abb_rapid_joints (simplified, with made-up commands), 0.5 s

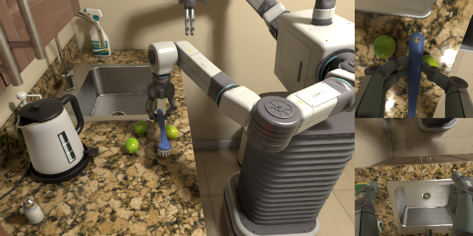R joints 149 60 -122 96 -66 101 122, 488 -318 259, 0 0 -100, 0 100 0, 126, tips 0 -75 146, 12 74 147, -12 74 147. L joints 95 34 -81 98 86 -96 67, 626 135 82, 6 -1 -100, -100 -7 -6, 19, tips 0 20 145, 12 -16 146, -12 -16 146. Torso joints 229. Camera 611 871 628, -5 -80 -60, -100 6 1
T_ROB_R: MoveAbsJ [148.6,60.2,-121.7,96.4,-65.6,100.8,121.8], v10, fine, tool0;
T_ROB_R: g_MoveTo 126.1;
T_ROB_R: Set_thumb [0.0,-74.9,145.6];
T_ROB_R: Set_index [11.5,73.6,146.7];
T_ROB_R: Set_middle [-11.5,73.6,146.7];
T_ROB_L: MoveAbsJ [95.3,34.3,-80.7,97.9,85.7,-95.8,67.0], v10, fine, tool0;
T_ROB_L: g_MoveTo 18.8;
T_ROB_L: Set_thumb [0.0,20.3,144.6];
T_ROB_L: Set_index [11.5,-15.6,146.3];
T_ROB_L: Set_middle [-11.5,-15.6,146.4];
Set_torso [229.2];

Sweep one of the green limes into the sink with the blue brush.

T_ROB_R: MoveAbsJ [148.5,60.1,-121.7,96.4,-65.6,100.7,121.8], v10, fine, tool0;
T_ROB_L: MoveAbsJ [95.5,25.0,-81.3,97.5,86.4,-95.3,43.8], v200, fine, tool0;
T_ROB_L: g_MoveTo 4.1;
T_ROB_L: Set_thumb [0.0,-3.0,134.2];
T_ROB_L: Set_index [11.5,2.4,139.4];
T_ROB_L: Set_middle [-11.5,1.6,139.2];
Set_torso [230.4];
